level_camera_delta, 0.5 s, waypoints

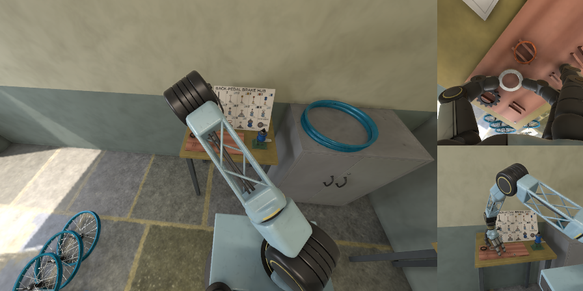R -104 850 736, 6 100 4, 56 0 -83, 42, tips 0 -32 158, 30 105 172, 0 32 161, -30 108 169. Camera 867, 0 79 61, 100 0 0

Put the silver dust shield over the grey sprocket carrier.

R566423490501488500485t500504499i500496502m500494498r500491505
